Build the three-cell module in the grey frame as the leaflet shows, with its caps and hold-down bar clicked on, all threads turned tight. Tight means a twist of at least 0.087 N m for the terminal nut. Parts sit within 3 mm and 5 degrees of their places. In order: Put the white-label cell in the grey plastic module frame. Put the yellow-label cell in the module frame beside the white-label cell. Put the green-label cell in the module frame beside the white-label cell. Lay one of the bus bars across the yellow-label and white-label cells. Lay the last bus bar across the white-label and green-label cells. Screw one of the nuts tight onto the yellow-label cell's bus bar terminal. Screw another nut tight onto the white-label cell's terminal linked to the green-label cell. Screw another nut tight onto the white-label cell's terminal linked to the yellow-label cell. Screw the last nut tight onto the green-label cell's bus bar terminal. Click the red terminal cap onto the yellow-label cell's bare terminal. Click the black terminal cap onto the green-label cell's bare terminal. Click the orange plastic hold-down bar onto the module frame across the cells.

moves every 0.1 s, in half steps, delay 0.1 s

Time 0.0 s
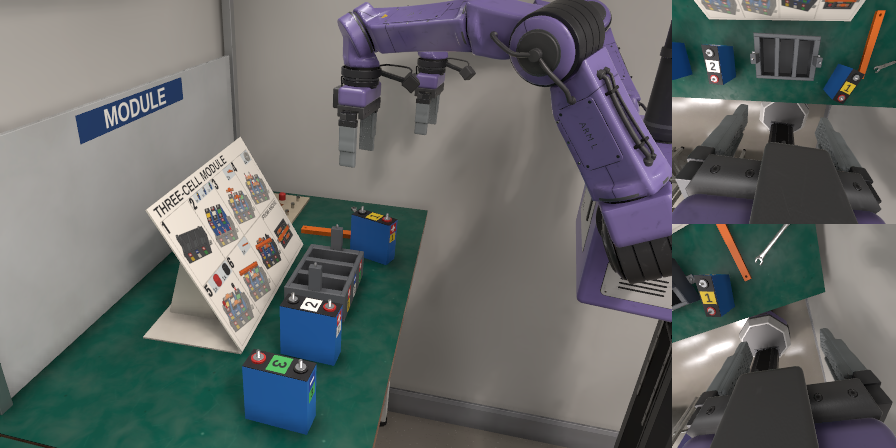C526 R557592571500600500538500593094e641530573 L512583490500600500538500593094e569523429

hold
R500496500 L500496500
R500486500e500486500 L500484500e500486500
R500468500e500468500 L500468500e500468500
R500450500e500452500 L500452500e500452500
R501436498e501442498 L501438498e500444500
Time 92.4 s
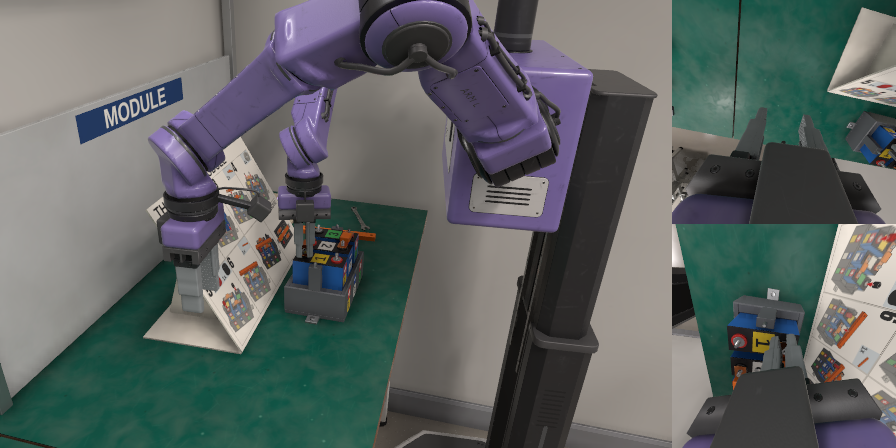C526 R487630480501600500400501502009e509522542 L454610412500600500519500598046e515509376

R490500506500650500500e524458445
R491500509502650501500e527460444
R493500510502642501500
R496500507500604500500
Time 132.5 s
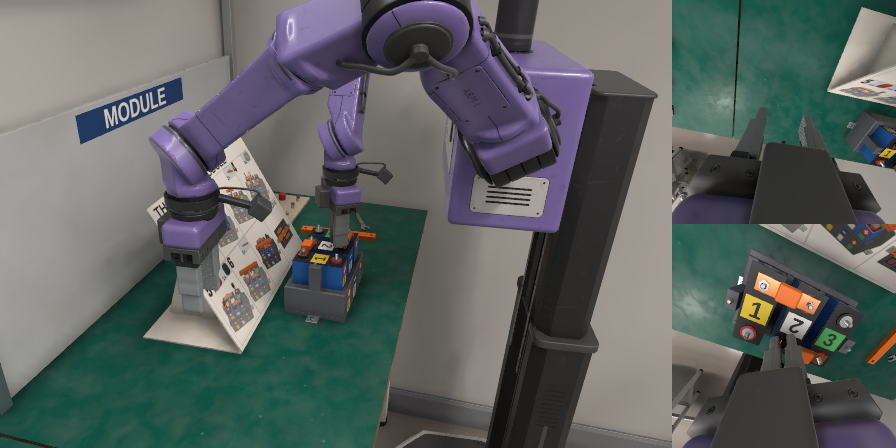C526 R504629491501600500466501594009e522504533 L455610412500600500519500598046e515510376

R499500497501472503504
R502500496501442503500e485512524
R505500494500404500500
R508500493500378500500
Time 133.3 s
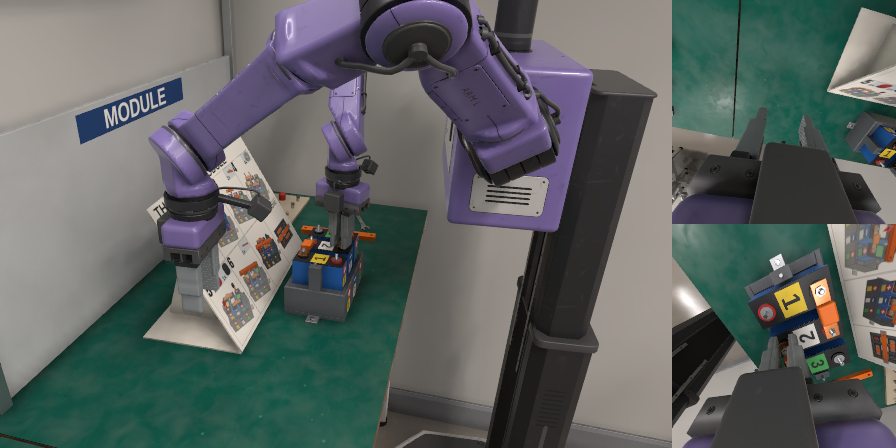C526 R506629490500600500408500538013e516510542 L454610412500600500519500598046e515509376

R512500502499350502500e480548555
R512500504499358502500e483544550
R509500505500396500500e489532535
Re493518517
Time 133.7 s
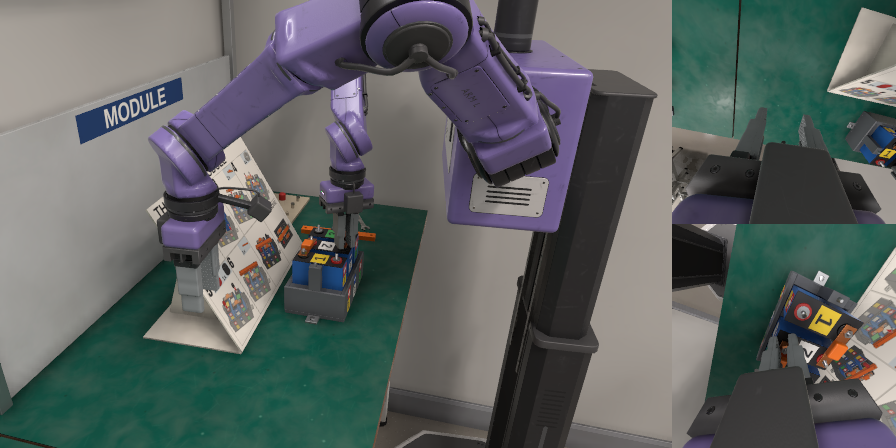C526 R508629490500600500410500457013e513517552 L454610412500600500519500598046e515509376

hold
hold
R500500500
R500500500499500502500
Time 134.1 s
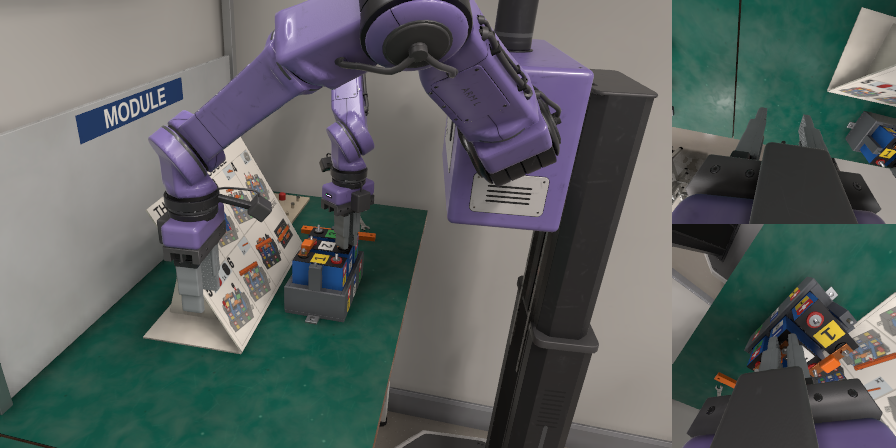C526 R508629490500600500423500436013e512520554 L454610412500600500519500598046e515509376

hold
hold
hold
R498500499500526500494
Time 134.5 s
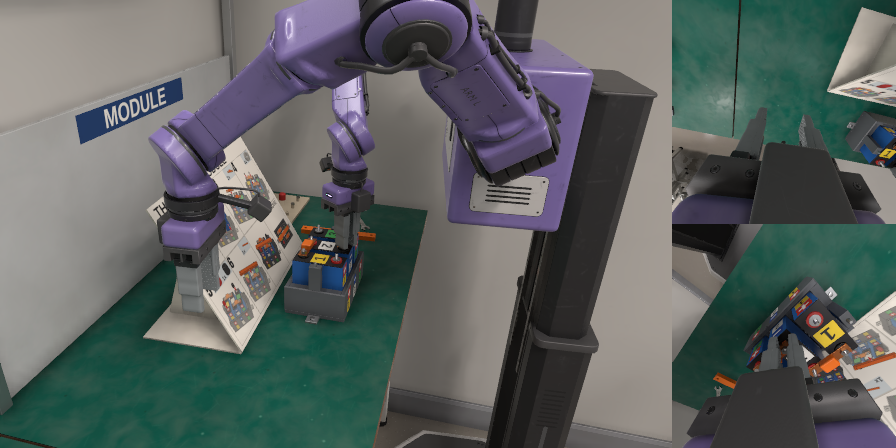C526 R508629490500600500423499436013e512519554 L454610412500600500519500598046e515509376

R496500498500556500500e505486482
R493500496500596500500
R490500497500622500500
R488500498500640500500e519458451
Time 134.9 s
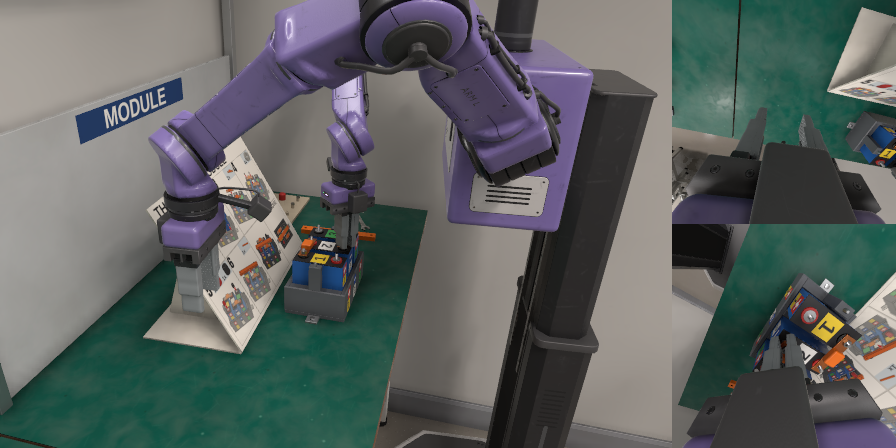C526 R508629490500600500410500457009e513517551 L454610412500600500519500598046e515509376

R488500501500646500500e522458449
R487500504500650500500e523458447
R488500505500650500500e528456442
R491500509500650500500e531458440
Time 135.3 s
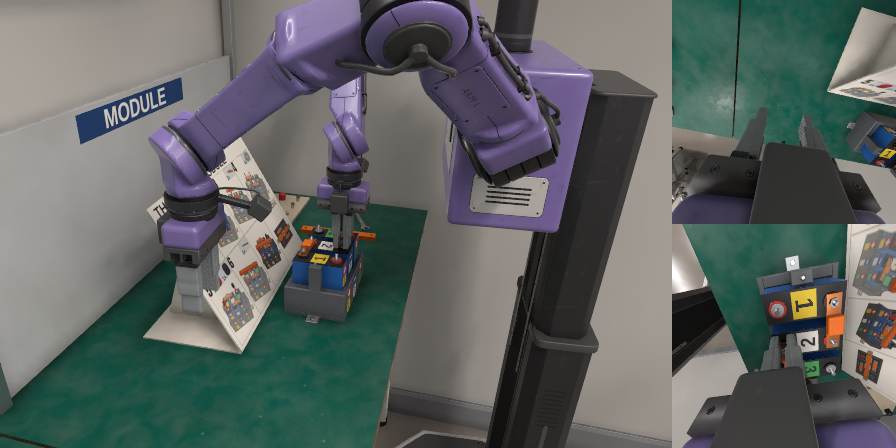C526 R506629490500600500406500534009e516511543 L454610412500600500519500598046e515510376

R493500510500642500500e533462441
R494500508500604500500e526472455
Re514484473
hold
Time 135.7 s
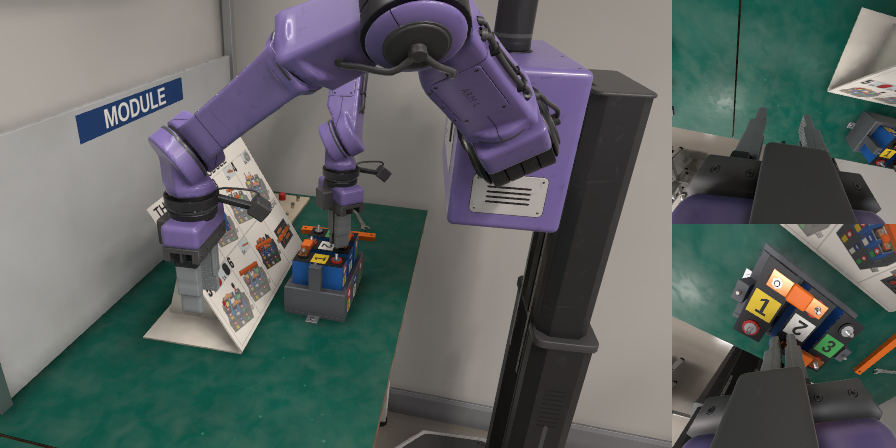C526 R504629491501600500457500590009e521504534 L454610412500600500519500598046e515509376

hold
hold
hold
R501500498502474501504
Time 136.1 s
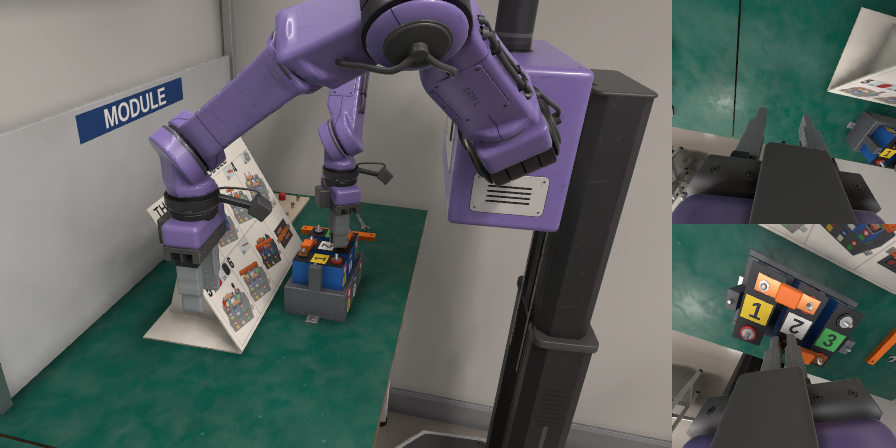C526 R504629491500600500466500594009e521504533 L455610412500600500519500598046e515509376

R502500496500444500500e487514525
R504500493500406500500
R506500492500378500500e471534555
R510500494499360502500e469540558
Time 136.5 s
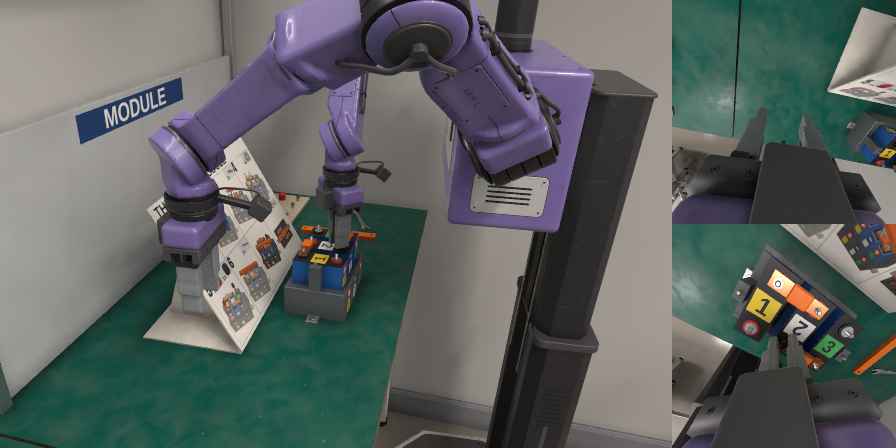C526 R505629491500600500444500583013e520505536 L454610412500600500519500598046e515509376

R512500495499354502500e470546561
R513500498500352500500e474546559
R512500499500350500500e477548558
R512500502500350500500e479548552
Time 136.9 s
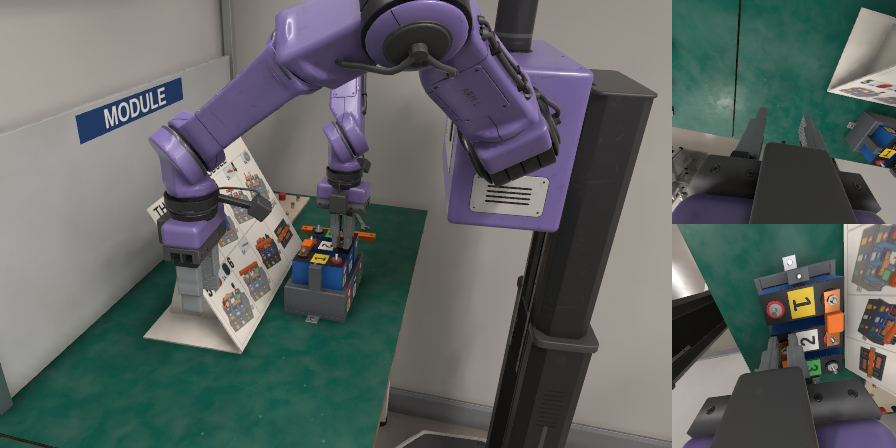C526 R506629490500600500402500518013e515512545 L454610412500600500519500598046e515509376

R512500504500358500500e484544548
R509500505500396500500e490532533
Re495518518
hold
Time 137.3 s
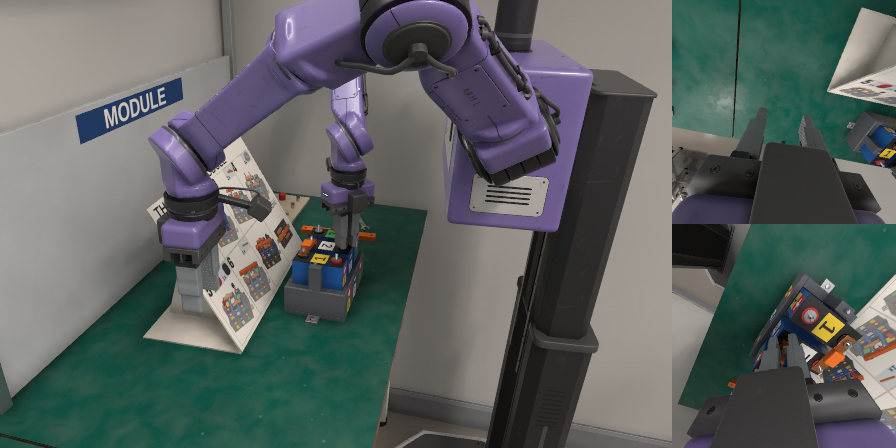C526 R508630490500600500417500444013e512519553 L454610412500600500519500598046e515509376

hold
R500500500
hold
R498500499500514500494
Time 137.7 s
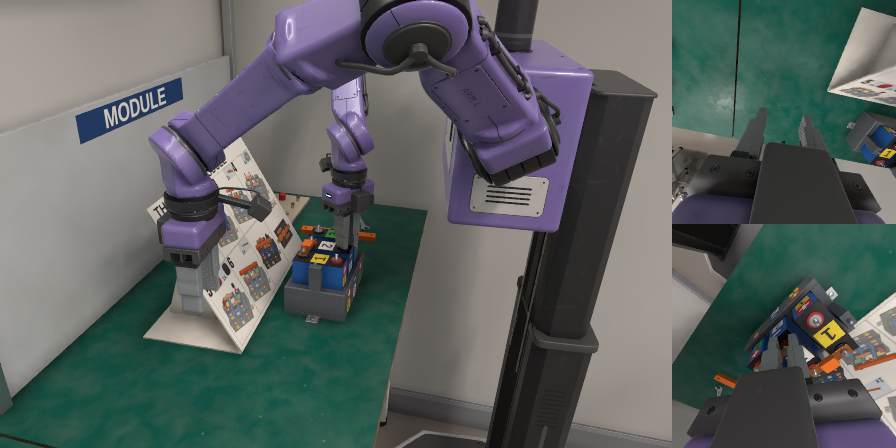C526 R508629490500600500423500436013e512520554 L454610412500600500519500598046e515509376

R497500496500540500500
R495500497499574502500e507478474
R491500495499608502500
R488500496500632500500
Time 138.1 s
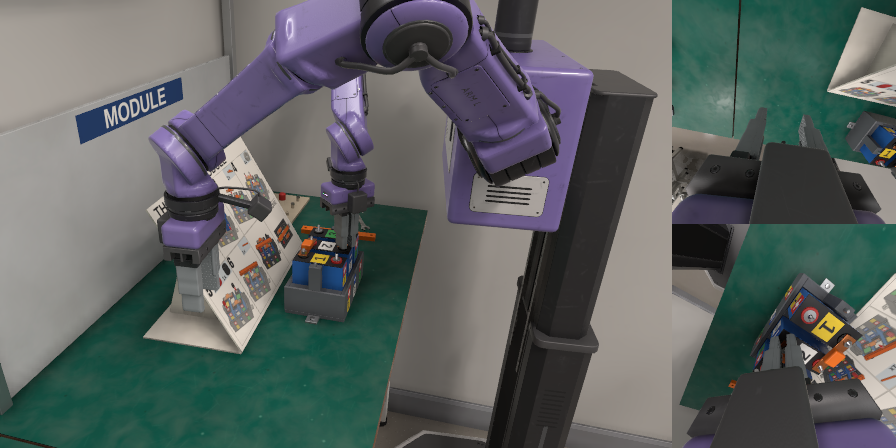C526 R508629490500600500410500457009e512518552 L454610412500600500519500598046e515509376

R487500500500644500500e520458449
R487500502500648500500e523458447
R488500505500650500500e526458446
R489500508500650500500e531456442
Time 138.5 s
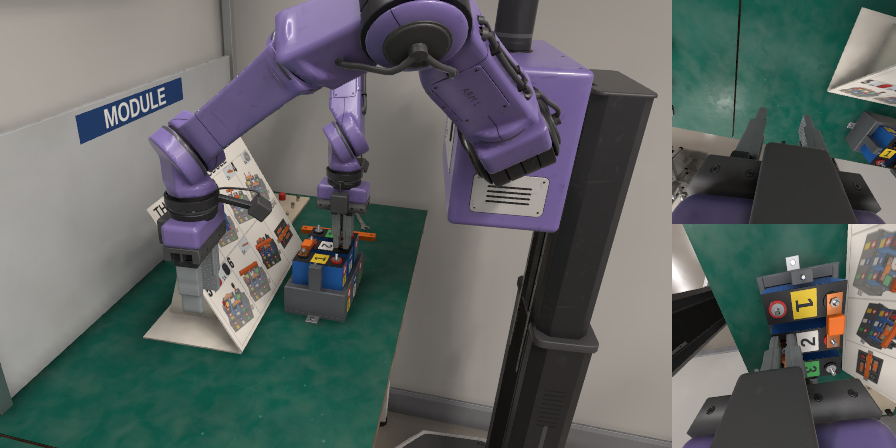C526 R506630490500600500406500534009e515512545 L454610412500600500519500598046e515509376

R491500509500650500500e532458438
R493500510502626501500e528468447
R495500506502580501500
hold
